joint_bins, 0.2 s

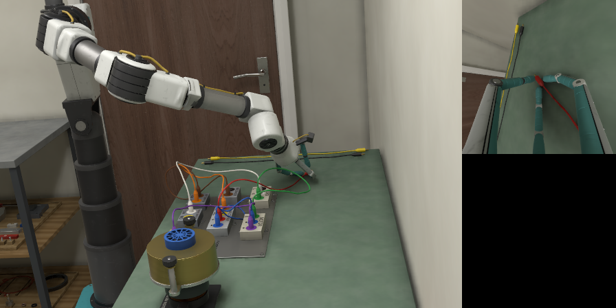R joints 70 54 -95 82 127 -29 118, 675 -219 16, 39 66 -65, -34 -55 -76, 21, tips 0 -17 200, 15 8 200, -15 8 199. Torso joints 458. Base. Camera 517 -1955 664, -3 95 -31, 99 0 -11

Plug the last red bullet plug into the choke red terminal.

127 127 129 127 128 128 127 31 128 128 128 128 128 128 128 128 128 128 128 128 128
